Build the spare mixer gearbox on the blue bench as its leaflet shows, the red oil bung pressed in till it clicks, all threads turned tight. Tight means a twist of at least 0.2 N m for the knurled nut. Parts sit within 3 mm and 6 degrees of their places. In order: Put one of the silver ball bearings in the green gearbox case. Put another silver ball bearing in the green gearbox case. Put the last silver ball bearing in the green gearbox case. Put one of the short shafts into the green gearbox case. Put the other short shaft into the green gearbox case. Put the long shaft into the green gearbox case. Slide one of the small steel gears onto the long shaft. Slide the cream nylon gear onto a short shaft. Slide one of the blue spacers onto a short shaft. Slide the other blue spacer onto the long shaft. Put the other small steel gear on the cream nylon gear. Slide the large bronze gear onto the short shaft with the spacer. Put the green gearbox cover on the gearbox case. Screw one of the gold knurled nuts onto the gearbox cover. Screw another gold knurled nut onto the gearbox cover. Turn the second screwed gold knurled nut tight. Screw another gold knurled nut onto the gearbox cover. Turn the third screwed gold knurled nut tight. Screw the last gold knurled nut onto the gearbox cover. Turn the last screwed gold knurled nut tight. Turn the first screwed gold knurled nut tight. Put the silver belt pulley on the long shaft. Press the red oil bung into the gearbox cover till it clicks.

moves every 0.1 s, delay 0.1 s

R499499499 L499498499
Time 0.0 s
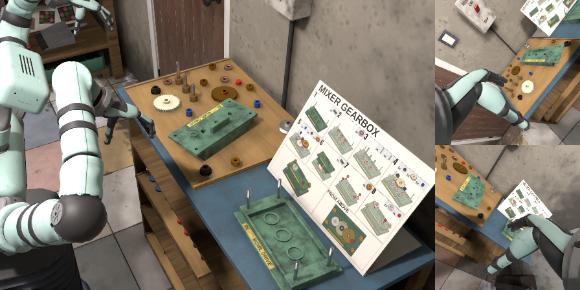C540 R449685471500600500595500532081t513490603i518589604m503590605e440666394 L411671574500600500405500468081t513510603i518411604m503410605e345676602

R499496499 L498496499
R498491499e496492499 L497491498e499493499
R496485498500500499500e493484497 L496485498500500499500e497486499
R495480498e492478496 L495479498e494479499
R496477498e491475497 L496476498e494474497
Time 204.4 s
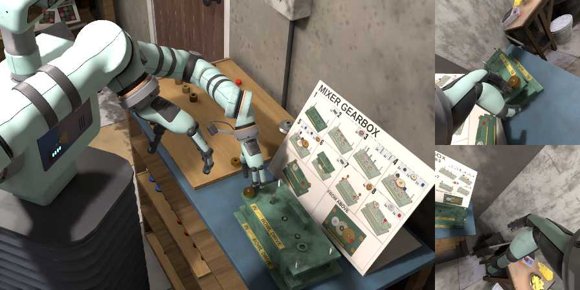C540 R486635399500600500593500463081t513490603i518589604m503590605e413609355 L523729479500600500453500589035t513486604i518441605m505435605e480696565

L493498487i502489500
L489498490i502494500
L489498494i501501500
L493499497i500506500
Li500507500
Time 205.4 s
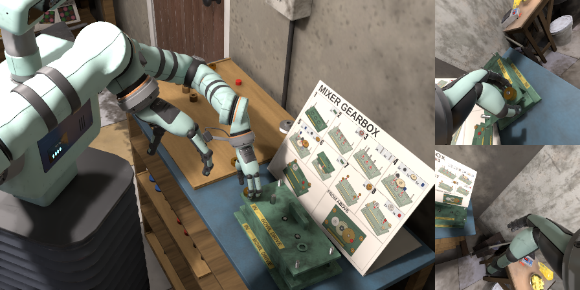C540 R486635399500600500593500463081t513490603i518589604m503590605e413609355 L519729473500600500453500588040t513486604i520433605m505433605e482698561

L486499498m500504500
L486499502i501500500m500506499
L488499507i500499500m500507499
L491499510i500498500m500508499
L491499508m500508499e494502506
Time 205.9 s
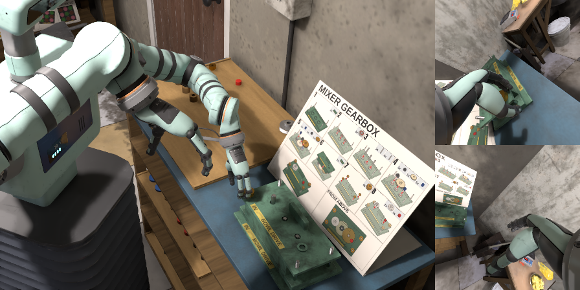C540 R485635398500600500593500463081t513490603i518589604m503590605e412609355 L513729473500600500454500589039t513486604i520437605m506432606e480698563

L492499507m499508498
L500499513m499503499
L511499520m500498500
L521499519m499495501
L527501512
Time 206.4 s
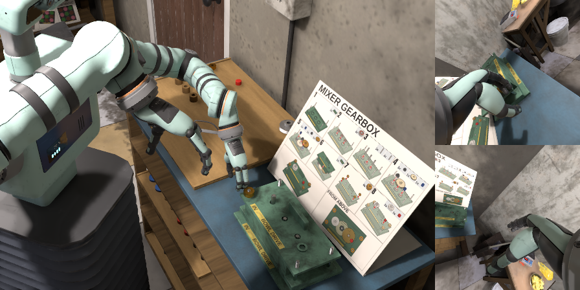C540 R485635399500600500593500463081t513490603i518589604m503590605e413609355 L513728481500600499454501589036t513486604i520435605m506440604e477696568

L527501499m499496501
L522499486
L510498477m501500500
L497498474
L489499479e504510484
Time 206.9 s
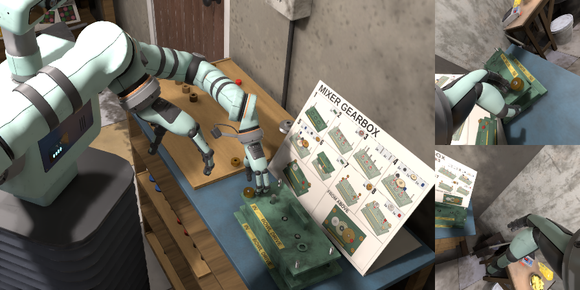C540 R486635399500600500593500463081t513490603i518589604m503590605e413609355 L524729476499600500454500589038t513486604i520435605m505435605e482696563

L486499487
L491499495
Lm499500500
L499499500
hold
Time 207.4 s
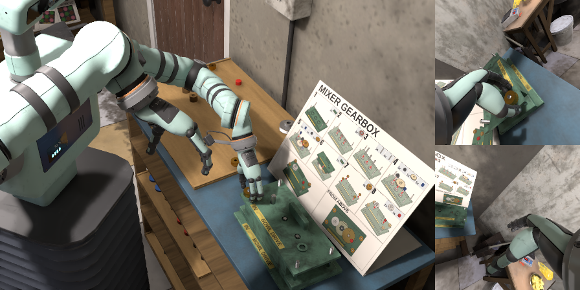C540 R485635399500600500593500463081t513490603i518589604m503590605e413609355 L520730471500600500454500589038t513486604i520435605m505435605e483699558

L499497500t500503500i500497500m500497500
L498486501
L498475504
L496470515
L494470527
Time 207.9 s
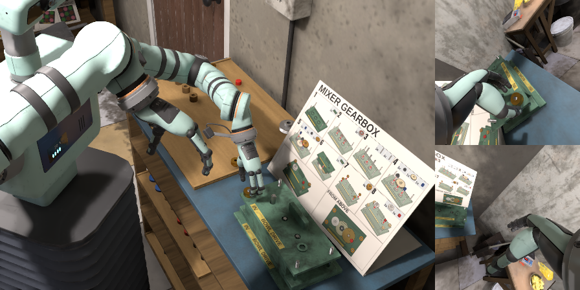C540 R485635399500600500593500463081t513490603i518589604m503590605e413609355 L520723472500600500453500589043t513488604i520433605m505432605e485696559

L491478540
L489488549e472480541
L488497553e464482541
L488503553e459481540
L488506553e457482534
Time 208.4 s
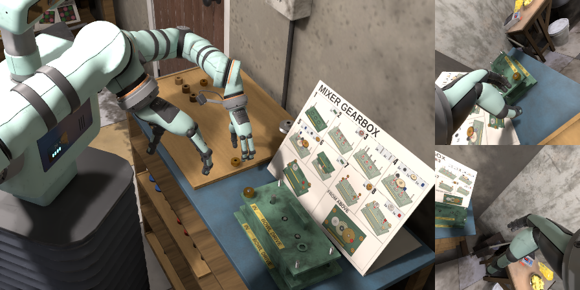C540 R485635399500600500593500463081t513490603i518589604m503590605e413609355 L515715496500600499453501589043t513488604i520433605m505432605e473683579

L488507553e454486529
L488508552e453494523
L488508552e453499518
L488508553e454503513
L489508553e458505508
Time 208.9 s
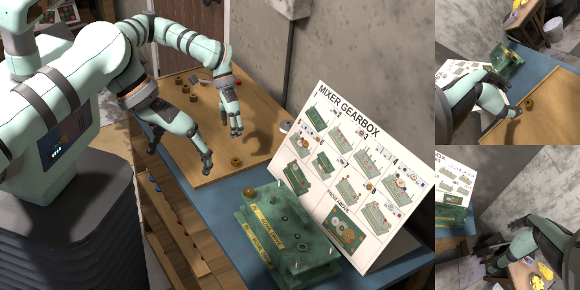C540 R485635399500600500593500463081t513490603i518589604m503590605e413609355 L508720525500600499454501589043t513488604i520433605m505432605e447678594

L489508554e461505505
L488508554e464503503
L488508553e469503501
L488508553e474504499
L488508553
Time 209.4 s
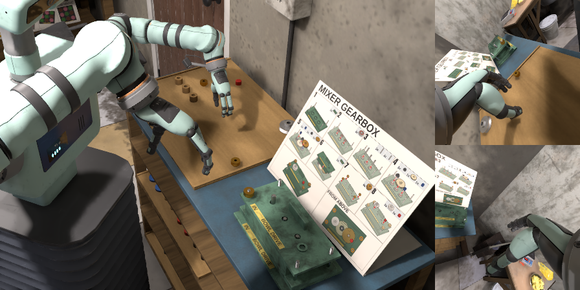C540 R485635399500600500593500463081t513490603i518589604m503590605e413609355 L502725554500600499454501589044t513488604i520433605m505432605e425682596

L488508554
L488507553
L487507553
L487508553
L487508553
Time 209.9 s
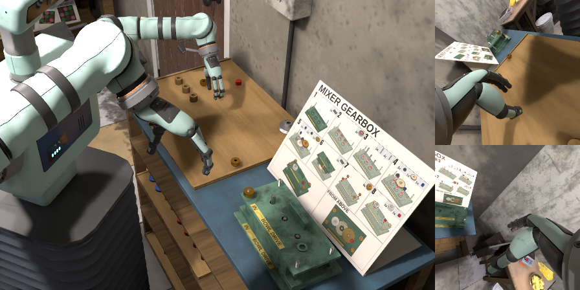C540 R486635399500600500593500463081t513490603i518589604m503590605e413609355 L496729583500600499454501589043t513488604i520433605m505432605e417682595

L487508554
L488507554
L488507552
L488507548
L490505539
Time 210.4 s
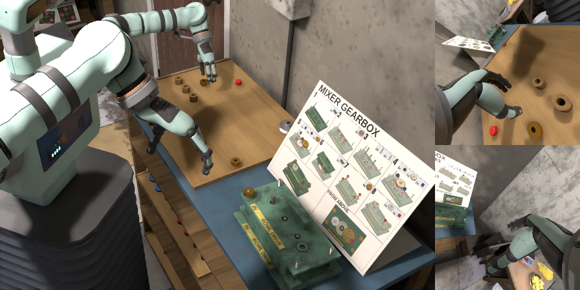C540 R485635399500600500593500463081t513490603i518589604m503590605e413609355 L490734612500600498454502589044t513488604i520433605m505432605e421682596

L492503528
L495501515
hold
hold
L498499500
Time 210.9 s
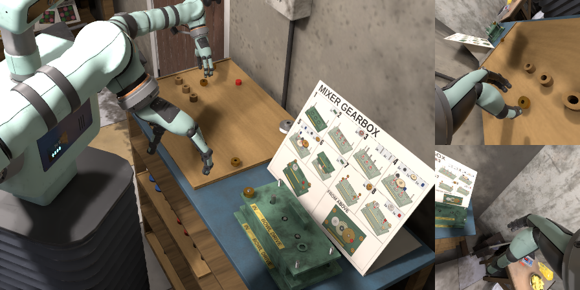C540 R486635399500600500593500463081t513490603i518589604m503590605e413609355 L488736622500600499454501589044t513488604i520433605m505432605e427681596

L498501500
L497510500
L497519500
L498521500
L499518500
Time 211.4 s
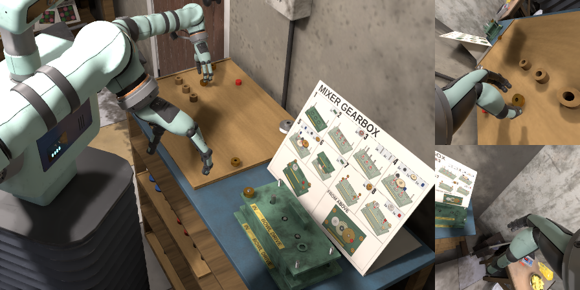C540 R485635399500600500593500463081t513490603i518589604m503590605e413609355 L487742622500600499454500589044t513488604i520433605m505432605e429684595

L499512499
L498506499
hold
hold
hold
hold
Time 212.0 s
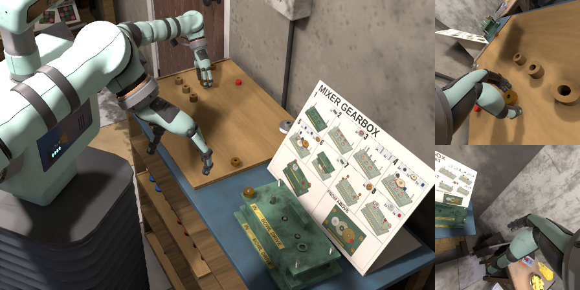C540 R485635399500600500593500463081t513490603i518589604m503590605e413609355 L487747622500600500454500589044t513488604i520433605m505432605e431687594

Lt500494500i500505500m500505500
hold
Li500505500m500505500
Lt500496500i500505500m500505500
Lt500497500i500505500m500505500
Lt500497500i500505500m500505500
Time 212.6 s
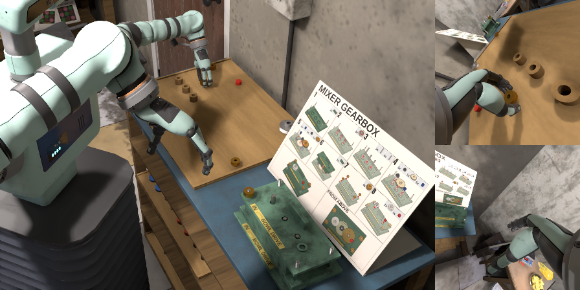C540 R485635399500600500593500463081t513490603i518589604m503590605e413609355 L487747622500600500454500589030t513482604i520439605m505439605e431687594

Lt500497500i500505500m500505500
Lt500497500i500505500m500505500
Lt499496500i500505500m500505500
Lt499500500i500501500m500501500
Lt500494499i500502499m500502499
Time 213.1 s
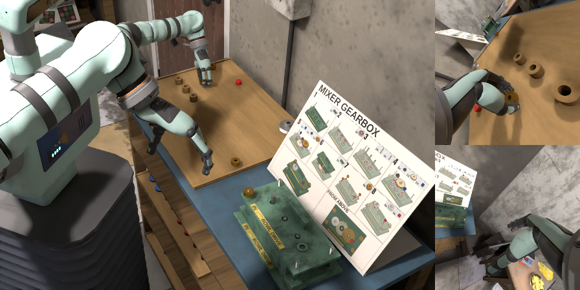C540 R486635399500600500593500463081t513490603i518589604m503590605e413609355 L487747622500600500454500589022t513480605i520445606m505445606e431687594

Lt501489497i499504498m500504497
Lt502486496i499505498m500506497
hold
Lt501487497i499507498m500507498
hold
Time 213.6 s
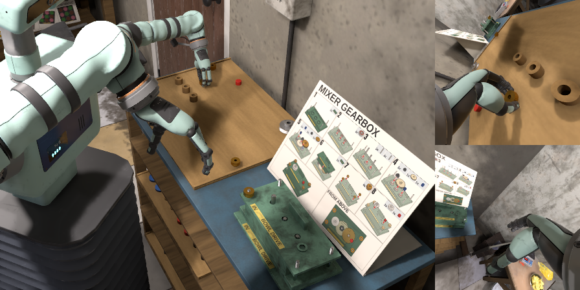C540 R486635399500600500593500463081t513490603i518589604m503590605e413609355 L487747622500600500454500589020t513478604i520445605m505445605e431687594

hold
hold
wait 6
L499494499
L500486499
L500479495500499500500
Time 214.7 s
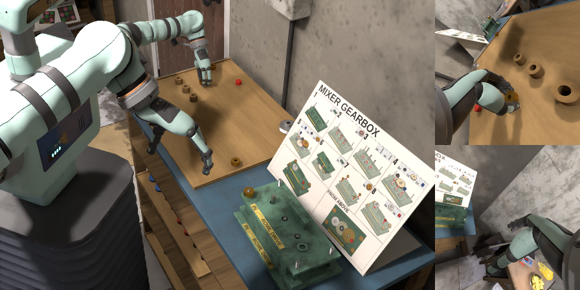C540 R486635399500600500593500463081t513490603i518589604m503590605e413609355 L487746622500600500454500589020t513478604i520445605m505445605e430687594

L501476487500498500500
L504477477500497500500
L508478467500497500500
L510480458499497500500
L511484452499496499500
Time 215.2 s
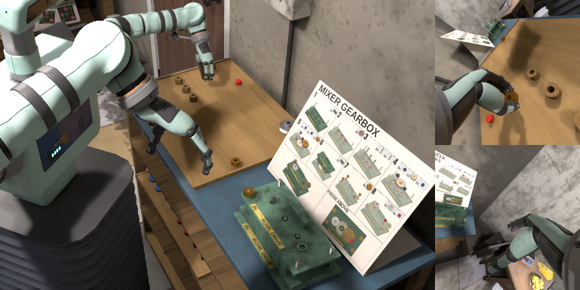C540 R485635399500600500593500463081t513490603i518589604m503590605e413609355 L490735613499600501450499587020t513478604i520445605m505445605e421682596

L512487450499496499500
L512489450499496500500
L512491449499496500500
L512491449499497499500
L512490449499497499500
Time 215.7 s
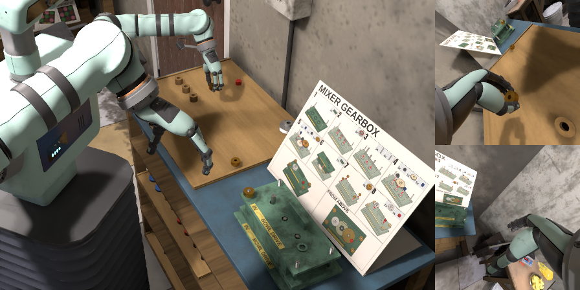C540 R485635399500600500593500463081t513490603i518589604m503590605e413609355 L497729586499600501444498583020t513478604i520445605m505445605e415681595

L512491449499496500500
L513491449499496500500
L513491449499496499500
L513490449499496499500
L512490449499497499500e529497500
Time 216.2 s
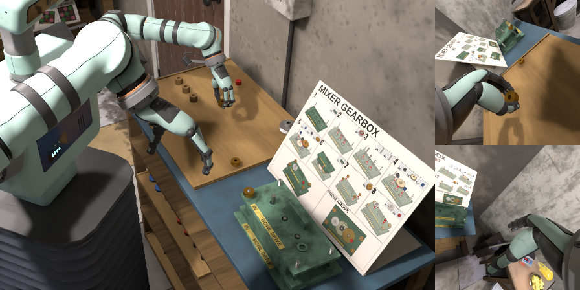C540 R486635399500600500593500463081t513490603i518589604m503590605e413609355 L505725558499600501438499579020t513478604i520445605m505445605e423679597

L512490449499496499500e533498498
L513490449499496499500
L513490450499496499500
L512490450499496500500
L512490449499497500500e547497486
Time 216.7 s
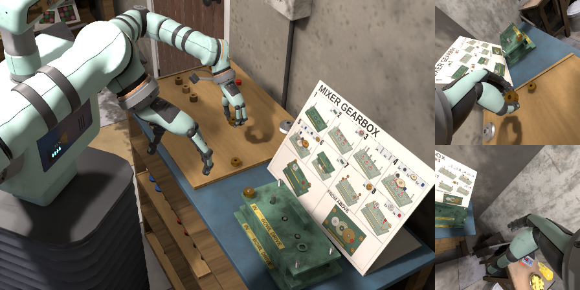C540 R486635399500600500593500463081t513490603i518589604m503590605e413609355 L512721531500600501433499574020t513478604i520445605m505445605e443675596

L513490449499497499500e548504480
L513490450499496499500e546511476
L512490452500496499500e543519472
L510491458500497499500
L508493467499498499500
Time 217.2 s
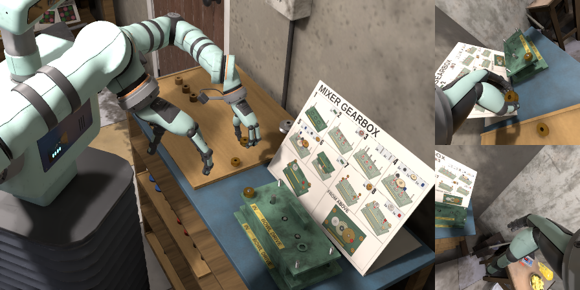C540 R486635399500600500593500463081t513490603i518589604m503590605e413609355 L520717504499600501428499569020t513478604i520445605m505445605e468678584

L505494480
L501496492
hold
hold
hold
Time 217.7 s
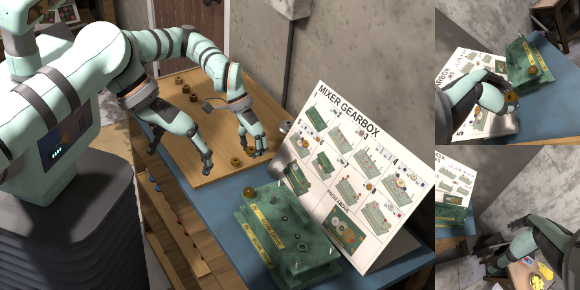C540 R485635399500600500593500463081t513490603i518589604m503590605e413609355 L522715494500600500426500568020t513478604i520445605m505445605e476682577

L499498499500499500500
L499498499 B500500499
B503500490
B507499473
B512498456
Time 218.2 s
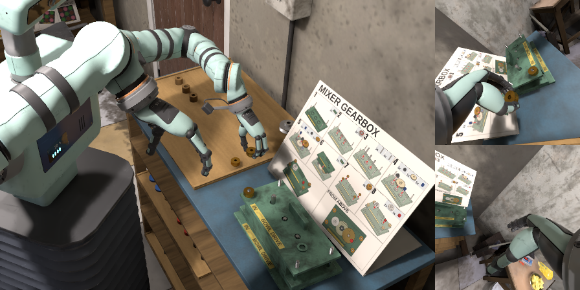C540 R485635398500600500592500462081t513490603i518589604m503590605e412609355 L523715492500600500427500568020t513478604i520445605m505445605e478682576

B515497445
B516497441
B515498445
B512498455
B507499471
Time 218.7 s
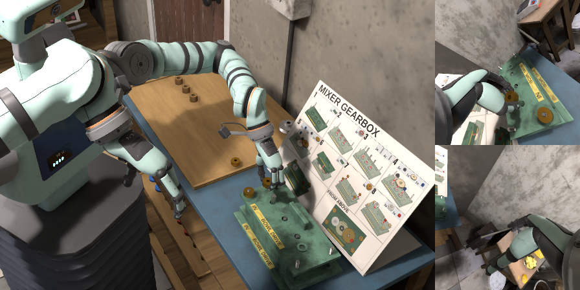C540 R476635377499600500583501445081t513490603i518589604m503590605e395609350 L532716462500600500441499581020t513478604i520445605m505445605e504682554

hold
L498498503
hold
hold
hold
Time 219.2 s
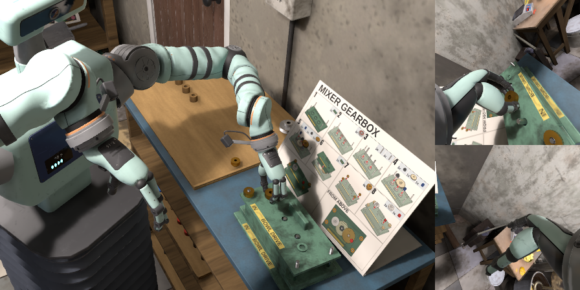C540 R472635373500600500580500440081t513490603i518589604m503590605e390609349 L532715456500600500446500584020t513478604i520445605m505445605e509682547

hold
hold
hold
hold
hold
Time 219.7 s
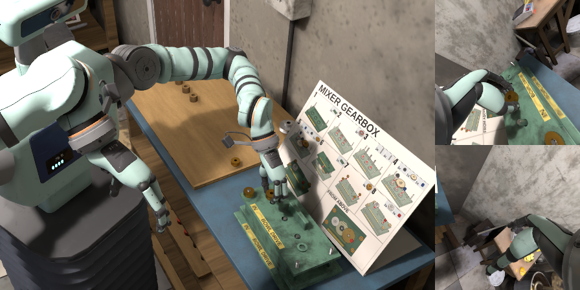C540 R472635373500600500580500440081t513490603i518589604m503590605e391609349 L533716455500600500446500584020t513478604i520445605m505445605e509682547

L507489493500494500500
L516481484500489500500
L523483476500486500500
L528489472500485499500
L530493470500484499500
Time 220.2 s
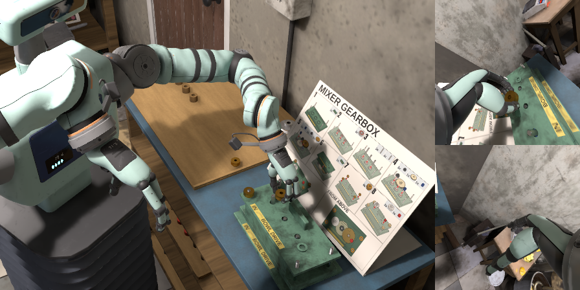C540 R472635373500600500580500440081t513490603i518589604m503590605e391609349 L539710449499600500434499575020t513478604i520445605m505445605e515681539

L531496470500484499500
L531499471500484499500
L530501471499484499500
L528506473499485499500
L524511476500486498500
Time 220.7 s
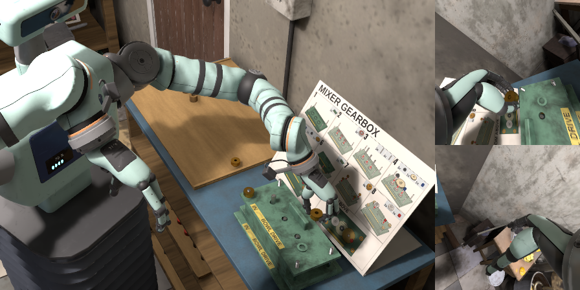C540 R472635373500600500580500440081t513490603i518589604m503590605e391609350 L557710433499600500415499552020t513478604i520445605m505445605e522682516

L515514485500490498500
L506515494499494499500
L501509499
L499502501
hold
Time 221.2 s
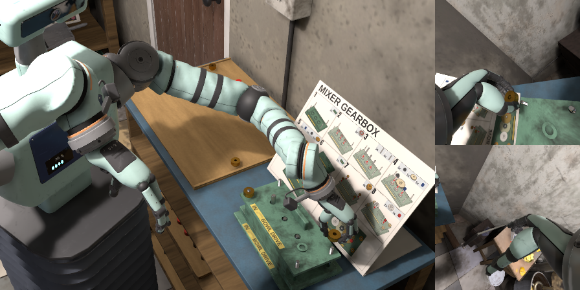C540 R472635373500600500580500440081t513490603i518589604m503590605e390609349 L565717425499600500407499538020t513478604i520445605m505445605e522685505

hold
L500508500
L501517500
L500514500
L499507501
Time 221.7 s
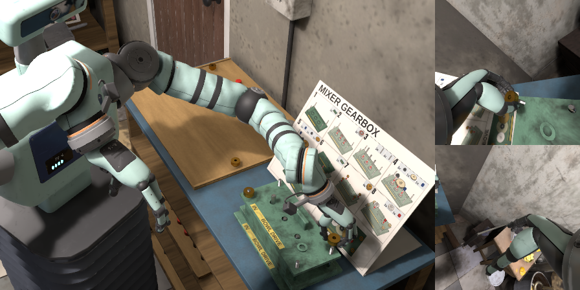C540 R472635373500600500580500440081t513490603i518589604m503590605e391609349 L565721425500600500407500538020t513478604i520445605m505445605e521687505

L499504501
L499503501
L499502501
L499502500
hold
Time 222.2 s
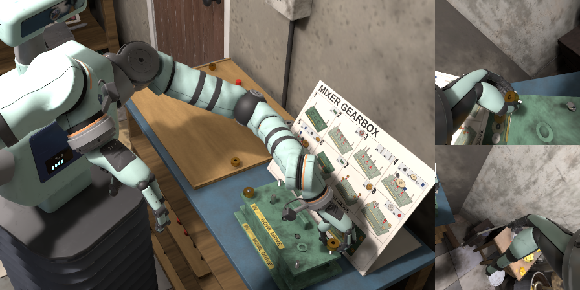C540 R472635373500600500580500440081t513490603i518589604m503590605e391609349 L566725426500600500407500538020t513478604i520445605m505445605e520689505

hold
hold
L498501501
L498505501
L499506500t501486496i499506499m500506498
L499506500
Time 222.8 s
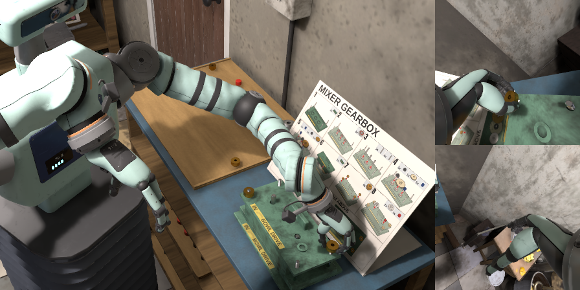C540 R472635373500600500580500440081t513490603i518589604m503590605e391609349 L565727426500600500407500538020t513478604i520445605m505445605e520690505

L499503501
L499500501
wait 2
Lt501493498i500503499m500503499
L499499500t501500500i500501500m500501500
Lt500501500i500499500m500499500
Lt500501500i500498500m500498500
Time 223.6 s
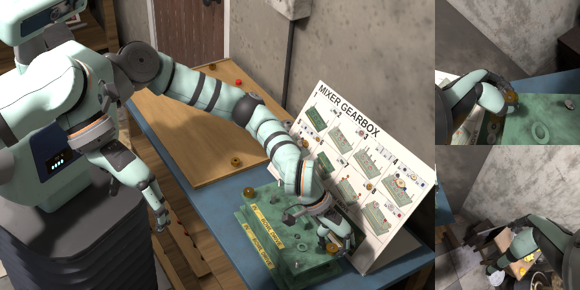C540 R472635373500600500580500440081t513490603i518589604m503590605e391609349 L566729426500600500407500538023t513480604i520445606m506444605e519691505

Lt500502500i500497500m500497500
L498498501t500502500i500497500m500497500
L494497503t500507500i500492500m500492500
L489497505t500505500m500494500
L489498500m500496500
L491498493m500500499
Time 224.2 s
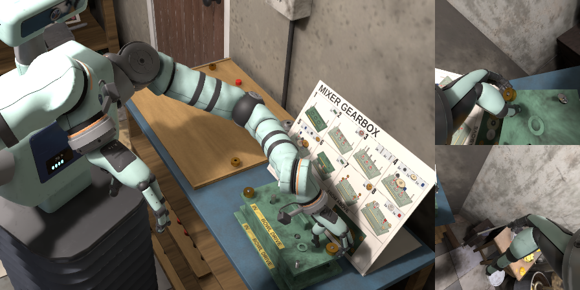C540 R472635373500600500580500440081t513490603i518589604m503590605e391609349 L563729426500600500407500538039t513485604i521434606m506434606e519691507

L490498491
L489498492m500504499
L487498496m500507499
L486498501m500508499
L489498507m500509499
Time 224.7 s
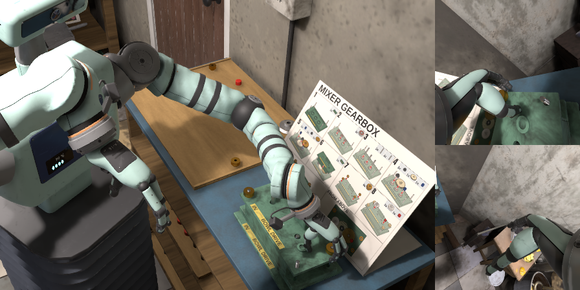C540 R472635372500600500580500440081t513490603i518589604m503590605e391609349 L558729423500600500407500538041t513486604i520435605m506430606e519692505

L492498511m499510498
L496498514m498509498
L501499515m498509498
L504500515m498504500
L506501515m498500501
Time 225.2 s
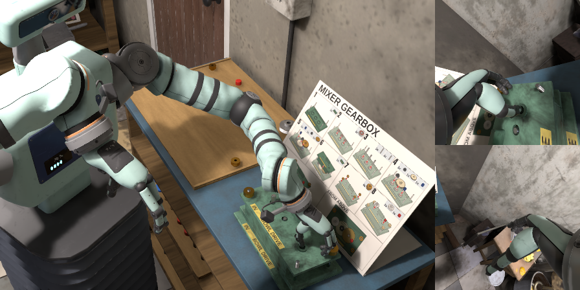C540 R472635372500600500580500440081t513490603i518589604m503590605e390609349 L555728428500600500408500538035t513486604i520435605m506442603e518693510

L508501513m498498501
L510501511m499497501
L512501508i499495500m500496501
L513501505i499491501m501496501
L513501500i500488501
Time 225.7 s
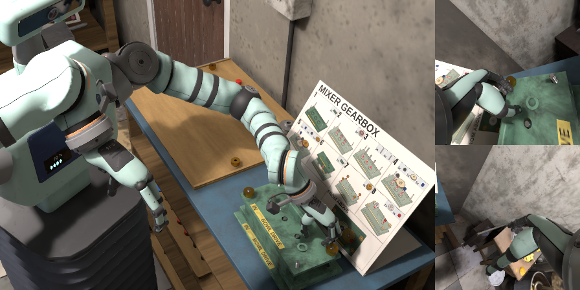C540 R472635373500600500580500440081t513490603i518589604m503590605e391609349 L559728433500600500408500538032t513486604i519445604m505438605e518692514

L512501495i500485502m501498500
L509501490i501483502m500499500
L504500486i502486501
L498498486
L494496488i501501500
